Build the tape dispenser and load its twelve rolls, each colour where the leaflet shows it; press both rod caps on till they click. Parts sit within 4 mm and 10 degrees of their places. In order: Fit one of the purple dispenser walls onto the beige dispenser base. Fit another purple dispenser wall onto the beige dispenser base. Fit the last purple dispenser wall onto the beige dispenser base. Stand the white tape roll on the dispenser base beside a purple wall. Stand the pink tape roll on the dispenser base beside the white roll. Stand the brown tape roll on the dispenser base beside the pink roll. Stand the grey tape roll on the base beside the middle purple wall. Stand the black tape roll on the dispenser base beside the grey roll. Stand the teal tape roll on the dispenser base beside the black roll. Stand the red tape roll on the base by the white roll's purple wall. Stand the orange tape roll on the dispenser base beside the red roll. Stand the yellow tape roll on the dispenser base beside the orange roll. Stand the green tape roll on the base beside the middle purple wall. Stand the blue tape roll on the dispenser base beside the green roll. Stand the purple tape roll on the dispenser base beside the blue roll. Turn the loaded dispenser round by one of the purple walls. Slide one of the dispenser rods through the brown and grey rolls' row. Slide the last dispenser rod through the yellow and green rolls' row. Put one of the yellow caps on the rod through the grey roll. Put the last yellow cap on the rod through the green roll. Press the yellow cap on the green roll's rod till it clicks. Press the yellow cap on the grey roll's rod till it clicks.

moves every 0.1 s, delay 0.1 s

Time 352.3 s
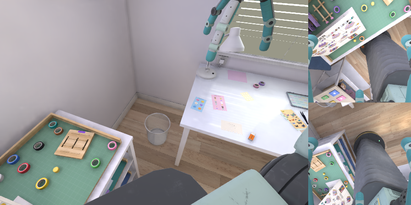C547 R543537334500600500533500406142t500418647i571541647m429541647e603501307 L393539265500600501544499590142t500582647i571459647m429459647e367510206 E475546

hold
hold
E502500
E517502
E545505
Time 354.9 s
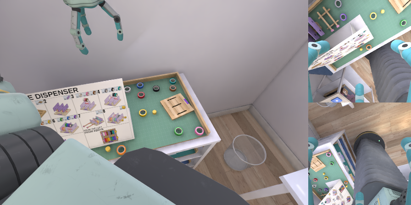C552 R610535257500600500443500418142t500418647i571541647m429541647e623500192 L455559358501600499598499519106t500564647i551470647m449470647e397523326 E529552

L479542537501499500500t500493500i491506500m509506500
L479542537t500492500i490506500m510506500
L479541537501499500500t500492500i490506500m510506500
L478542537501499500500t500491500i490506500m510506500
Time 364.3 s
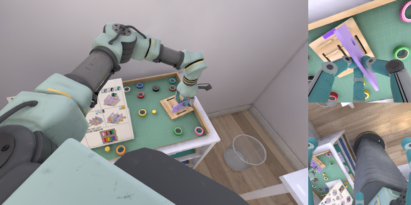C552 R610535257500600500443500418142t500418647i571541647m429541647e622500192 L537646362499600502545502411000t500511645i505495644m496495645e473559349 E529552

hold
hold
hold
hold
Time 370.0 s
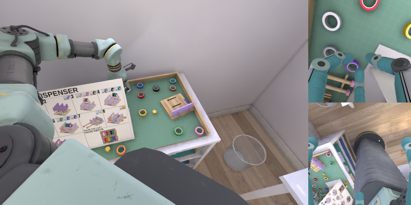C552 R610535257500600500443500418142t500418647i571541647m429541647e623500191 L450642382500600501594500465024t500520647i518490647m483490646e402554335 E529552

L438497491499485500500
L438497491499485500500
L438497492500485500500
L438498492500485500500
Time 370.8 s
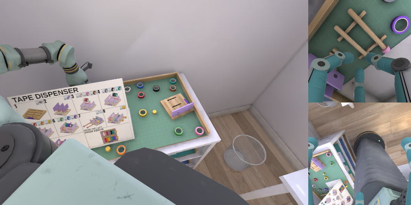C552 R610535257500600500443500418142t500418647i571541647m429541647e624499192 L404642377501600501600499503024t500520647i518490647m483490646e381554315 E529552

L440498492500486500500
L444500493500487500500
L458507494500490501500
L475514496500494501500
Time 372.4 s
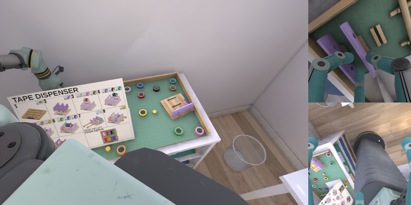C552 R610535257500600500443500418142t500418647i571541647m429541647e624499192 L378646374500600500597500525024t500520647i518490647m483490646e379554311 E529552

L501513500
L501518501
L500516500
L500510499
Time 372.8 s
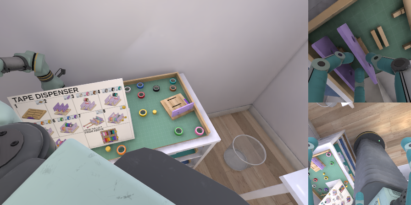C552 R610535257500600500443500418142t500418647i571541647m429541647e624499192 L378652375500600500597500525024t500520647i518490647m483490646e381556314 E529552

hold
hold
hold
Lt500494500i495503500m504502500
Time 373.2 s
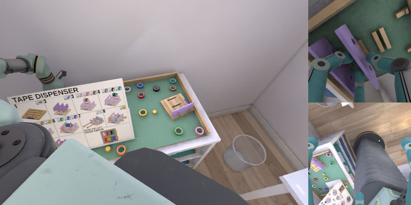C552 R610535257500600500443500418142t500418647i571541647m429541647e624499192 L378653375500600500597500525024t500520647i518490647m483490646e381556315 E529552

hold
Lt500494500i495503500m504503500
Lt500494500i495503500m504503500
Lt500494500i495503500m504503500
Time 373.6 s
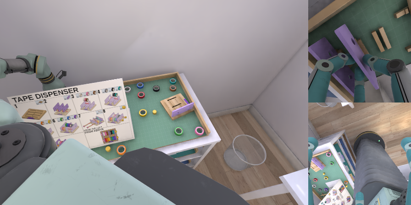C552 R610535257500600500443500418142t500418647i571541647m429541647e624499192 L378653375500600500597500525012t500513647i512493647m487493647e381556315 E529552

Lt500499499i499501499m504503500
Lt500500499m505503500
Lm505504499
Lt500489495i489507494m510506494
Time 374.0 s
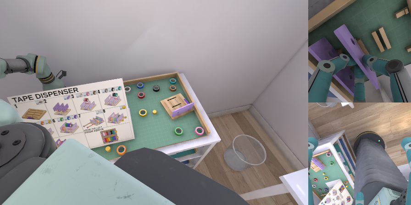C552 R610535257500600500443500418142t500418647i571541647m429541647e624499192 L378653375500600500597500525008t500514647i511493646m491494647e381556315 E529552

Lt500473484i471517478m526516477
Lt500462470i461523458m536523457
Lt500461466i461524452m538524451
Lt500462468i462524453
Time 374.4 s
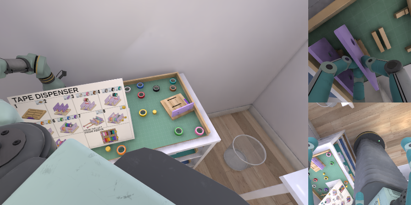C552 R610535257500600500443500418142t500418647i571541647m429541647e624499192 L378653375500600500597500525000t500510646i505494644m495495645e381556315 E529552

hold
hold
L500486499
L501473499
L501456499
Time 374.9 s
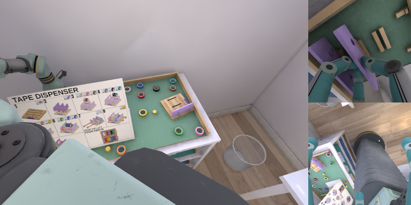C552 R610535257500600500443500418142t500418647i571541647m429541647e624499192 L378651375500600500597500525000t500510646i504494644m495494645e380555313 E529552

L504450499
L520457502500505500500
L540471506500510500500
L556486510499514500500
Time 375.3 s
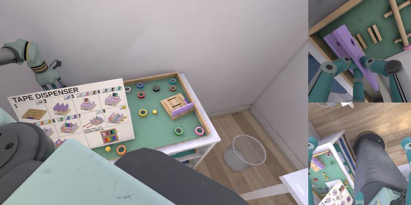C552 R610535257500600500443500418142t500418647i571541647m429541647e624500192 L382635376500600501598499521000t500510646i504494644m495494645e377553309 E529552

L561494512500515501500
L563499512500516501500
L563499511500516500500
L563498510500516499500
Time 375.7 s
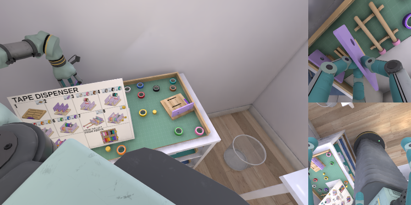C552 R610535257500600500443500418142t500418647i571541647m429541647e624499192 L405633380499600500600501502000t500510646i504494644m495494645e383553317 E529552

L563498510500516499500
L563498510501516500500e530500532
L563499511501516500500e534498533
L563498512501516500500e537500532
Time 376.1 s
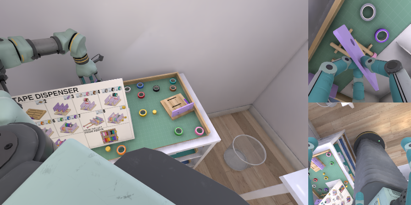C552 R610535257500600500443500418142t500418647i571541647m429541647e624499192 L428634384500600501598500481000t500510646i504494644m495494645e393554328 E529552

L563498511500516500500e540502531
L563498508500516500500e541502529
L563498503500516500500
L562499497501515500500
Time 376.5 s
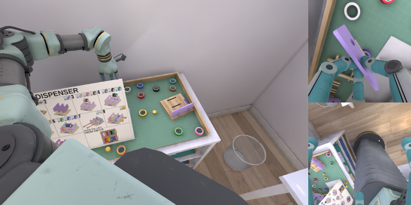C552 R610535257500600500443500418142t500418647i571541647m429541647e623500191 L452634388500600501592501461000t500510646i504494644m495494645e408555339 E529552

L562498491501516500500
L562498488501516500500
L563498486500516500500
L563498487500516500500
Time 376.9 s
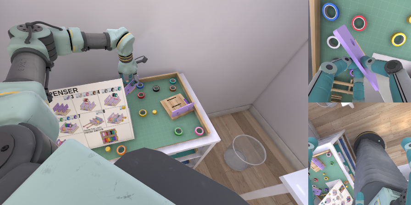C552 R610535257500600500443500418142t500418647i571541647m429541647e623500191 L475634386499600501582501443000t500510646i504494644m495494645e422555346 E529552

L562499487500516500500
L562499487500516500500
L562499486500515500500
L562498487501515500500
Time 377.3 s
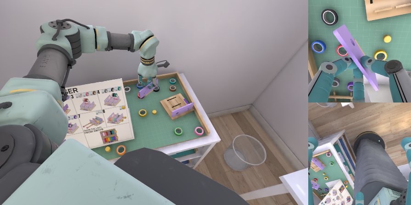C552 R610535257500600500443500418142t500418647i571541647m429541647e623500191 L498634381499600501568502427000t500510646i504494644m495494645e440555351 E529552

L561499487501516500500
L560500487501516500500
L556505488500515500500
L542516490500511500500
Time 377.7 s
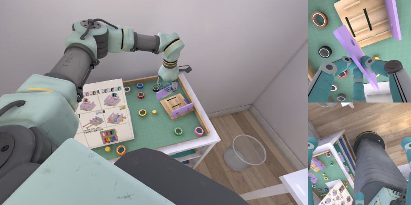C552 R610535257500600500443500418142t500418647i571541647m429541647e623500191 L521634377499600502552502415000t500510646i504494644m495494645e460556351 E529552

L526527494500507500500
L510533497
L502530499
L498519499
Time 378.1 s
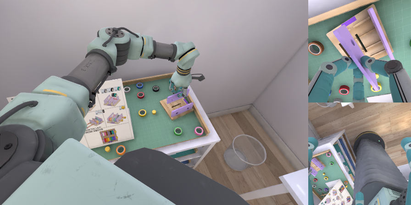C552 R610535257500600500443500418142t500418647i571541647m429541647e623500191 L531644375498600502545502411000t500510646i504494644m495494645e469563350 E529552

hold
hold
hold
hold
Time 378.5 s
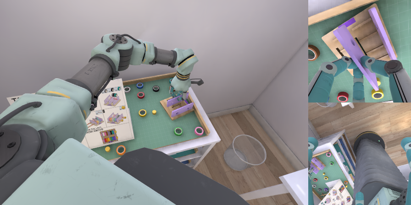C552 R610535257500600500443500418142t500418647i571541647m429541647e623500191 L531648374499600502545502411000t500510646i504494644m495494645e469565349 E529552

L498499500
L497499501
hold
hold
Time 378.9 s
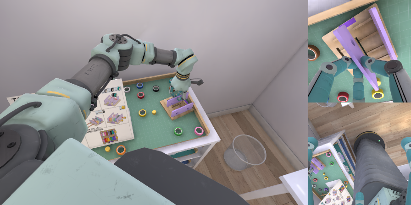C552 R610535257500600500443500418142t500418647i571541647m429541647e623500191 L531648375499600502545502411000t500510646i504494644m495494645e469565349 E529552

L498498499
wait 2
L498501498
L498503497500500499500
L498504497
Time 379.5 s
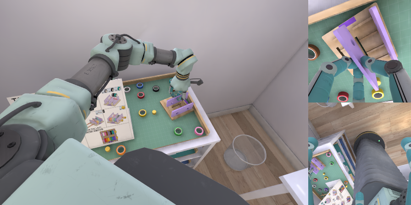C552 R610535257500600500443500418142t500418647i571541647m429541647e623500191 L530648374499600502545502411000t500510646i504494644m495494645e469565350 E529552

hold
hold
L499498499
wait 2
L499499499500501499500
L499500499
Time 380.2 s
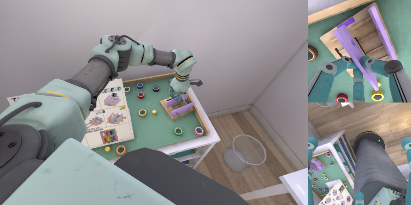C552 R610535257500600500443500418142t500418647i571541647m429541647e623500191 L531649374500600502545502411000t500510646i504494644m495494645e468565349 E529552

L498502499
L499504499
L499506499
L499507499
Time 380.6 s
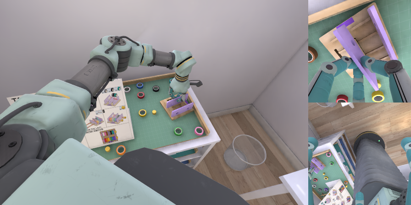C552 R610535257500600500443500418142t500418647i571541647m429541647e623500191 L531650374500600502544502410000t500510646i504494644m495494645e468567349 E529552

L498507500
L498507499
L499504499
L499501499
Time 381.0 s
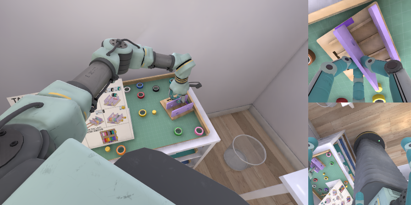C552 R610535257500600500443500418142t500418647i571541647m429541647e623500191 L531654374500600502544502410000t500510646i504494644m495494645e469569349 E529552

hold
hold
Lt500479487i477515481m524515480
Lt500500501i499500500m501500500
Lt500501500i501499500m499499500
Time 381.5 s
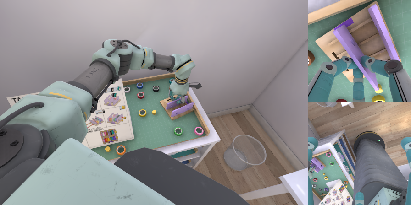C552 R610535257500600500443500418142t500418647i571541647m429541647e623500191 L531654374501600502544502410002t500511646i505494645m495494645e469569349 E529552

Lt500502499i502499499m498499499
Lt500503499i502499499m498499499
Lt500507499i506498500m493497500
L499499499t500508500i508498502m492498501
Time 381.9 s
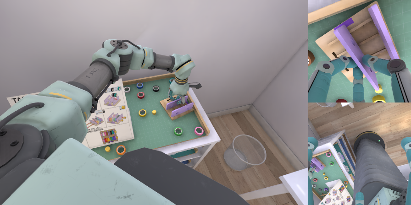C552 R610535257500600500443500418142t500418647i571541647m429541647e623500191 L531654374500600502544502410011t500516646i509492644m491492645e469569349 E529552

Lt500504501i507498502m493498501
Li505499502
Lm498500501
Li502500500
Lm499500500
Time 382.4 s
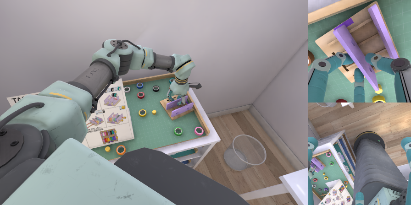C552 R610535257500600500443500418142t500418647i571541647m429541647e623500191 L531654374500600502544502410023t500520647i517490646m483490646e469569349 E529552

Li501500500
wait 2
L499486499
L496474500
L484469502500497500500
L468476504500493500500
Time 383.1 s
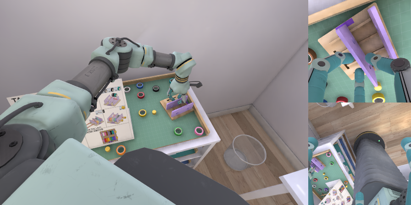C552 R610535257500600500443500418142t500418647i571541647m429541647e623500191 L530648374501600502544502410023t500520647i517490646m483490646e466564350 E529552

L453485507499489500500
L444492509499487500500
L439497509499486500500
L439498509500486500500
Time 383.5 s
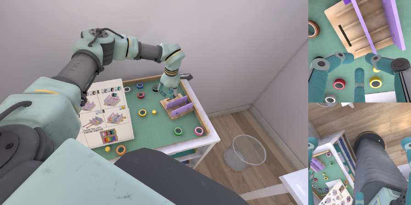C552 R610535257500600500443500418142t500418647i571541647m429541647e623500191 L513643377500600502556501417023t500520647i517490646m483490646e448561351 E529552

L439498509500486500500
L440497509500486500500
L439497509500486500500
L439497509500486500500
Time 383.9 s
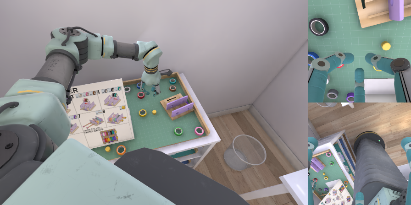C552 R610535257500600500443500418142t500418647i571541647m429541647e623500191 L491643381500600502571501429023t500520647i517490646m483490646e430559348 E529552

L439498509499486500500
L440498509499486500500
L440498509500486500500
L440497509500486500500
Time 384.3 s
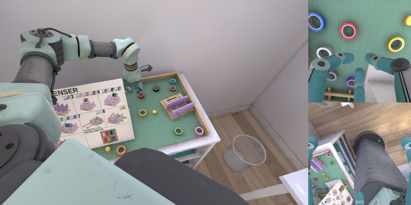C552 R610535257500600500443500418142t500418647i571541647m429541647e623500191 L468642385500600501582500443023t500520647i517490646m483490646e414558342 E529552

L440497506500486500500
L440497503500486500500
L440497497500486500500
L440497492500486500500
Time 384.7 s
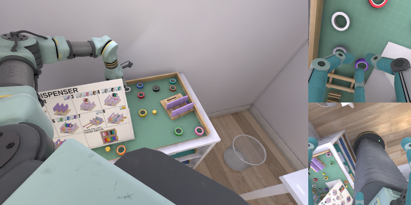C552 R610535257500600500443500418142t500418647i571541647m429541647e623500192 L446642387500600501591500459023t500520647i517490646m483490646e401557335 E529552

L440497489500486500500
L441497487500486501500
L441497487500486501500
L441497487499486500500
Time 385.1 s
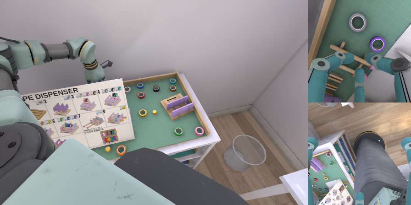C552 R610535257500600500443500418142t500418647i571541647m429541647e624500192 L424641383500600501597500476023t500520647i517490646m483490646e390556325 E529552

L441497487500486500500
L441497488500485500500
L441498487500486500500
L441497487500486500500
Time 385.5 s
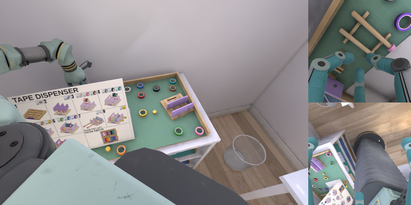C552 R610535257500600500443500418142t500418647i571541647m429541647e624500192 L401641379500600500600500495023t500520647i517490646m483490646e382554316 E529552

L441497487500486501500
L441497487500486501500
L442497488500486500500
L447499488500487500500
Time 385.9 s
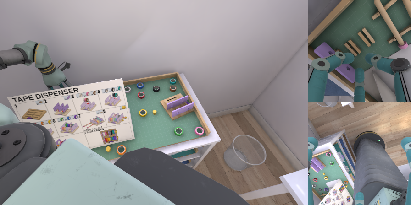C552 R610535257500600500443500418142t500418647i571541647m429541647e624500192 L379641375500600500599500513023t500520647i517490646m483490646e378553310 E529552

L461507491500491500500
L477515494500495501500
L491513497
hold
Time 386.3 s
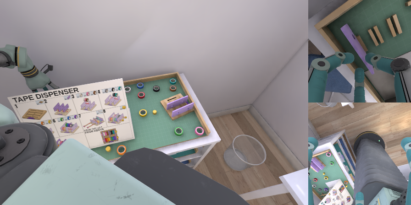C552 R610535257500600500443500418142t500418647i571541647m429541647e624500192 L366644372500600500597500524023t500520647i517490646m483490646e378554310 E529552

hold
hold
hold
hold
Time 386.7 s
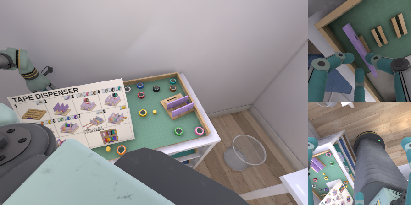C552 R610535257500600500443500418142t500418647i571541647m429541647e624500192 L365645372500600500597500524023t500520647i517490646m483490646e378554310 E529552

hold
L502499499
L503499499
hold
hold
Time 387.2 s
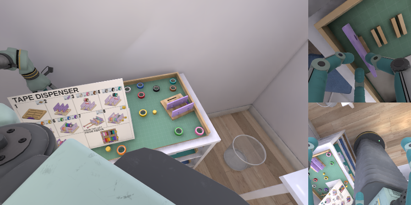C552 R610535257500600500443500418142t500418647i571541647m429541647e624500192 L366645372500600500597500524023t500520647i517490646m483490646e378554310 E529552

hold
L500506497500499499500
L500515496
L500520496
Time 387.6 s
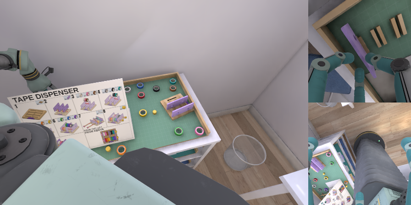C552 R610535257500600500443500418142t500418647i571541647m429541647e624500192 L366648372500600500597500525023t500520647i517490646m483490646e379555311 E529552

L501519498
L500511498
L501504499
hold
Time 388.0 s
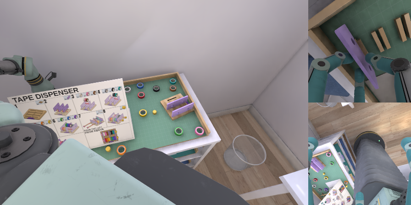C552 R610535257500600500443500418142t500418647i571541647m429541647e624500192 L366654371501600500597500525023t500520647i517490646m483490646e380557313 E529552

hold
Lt500496500i497502500m503502500
Lt500495500i496502500
Lt500495500i496502500m503502500
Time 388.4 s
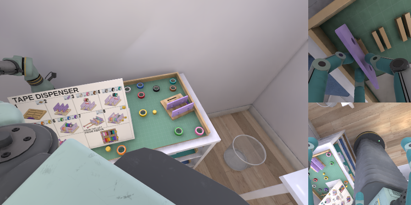C552 R610535257500600500443500418142t500418647i571541647m429541647e624500192 L366653372500600500597500525017t500516647i514492647m485491646e380557314 E529552

Lt500495500i496502500m504502500
Lt500495500i496502500m504502500
Lt500495500i496503500m504502500
Lt500500499i500501500m504503500
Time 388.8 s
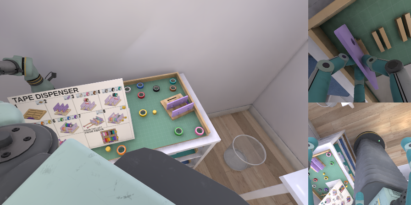C552 R610535257500600500443500418142t500418647i571541647m429541647e624500192 L366653372500600500597500525010t500512648i511493647m489492647e380557313 E529552

Lm504503500
Lt500500499m505504499
Lt500491496i490506494m509506494
Lt500475485i471517478m526516478
